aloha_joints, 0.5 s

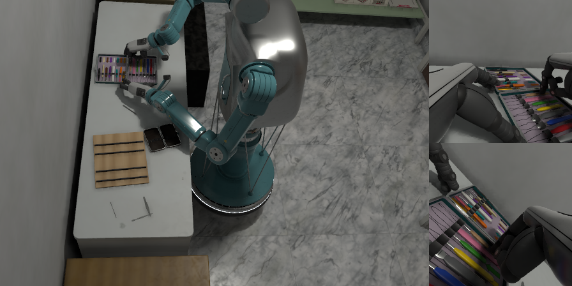R joints 55 48 -75 122 2 -77 76, 513 -193 197, 27 -8 -96, 96 0 27, 0, tips 21 44 81, 17 48 125, 6 43 75. L joints 22 13 -40 104 26 -39 56, 482 -61 202, 2 -82 -57, -100 3 -8, 96, tips 15 12 123, 21 -106 124, 4 -106 125. Torso joints 255. Base. Camera 435 1192 1598, -15 -56 -82, -99 7 13
[0.392, 0.233, -0.694, 1.820, 0.448, -0.687, 0.982, 1.00, 0.015, 0.012, 0.123, 0.021, -0.106, 0.124, 0.004, -0.106, 0.125, 0.955, 0.835, -1.309, 2.127, 0.041, -1.352, 1.332, 0.00, 0.021, 0.044, 0.081, 0.017, 0.048, 0.125, 0.006, 0.043, 0.075, 0.255, 0.000, 0.000, 0.000]

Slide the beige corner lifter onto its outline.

[0.393, 0.235, -0.699, 1.809, 0.457, -0.674, 0.974, 1.00, 0.015, 0.012, 0.124, 0.021, -0.106, 0.124, 0.004, -0.106, 0.125, 0.954, 0.710, -1.316, 2.090, 0.011, -1.437, 1.324, 0.00, 0.021, 0.044, 0.080, 0.017, 0.048, 0.125, 0.006, 0.044, 0.075, 0.255, 0.000, 0.000, 0.000]
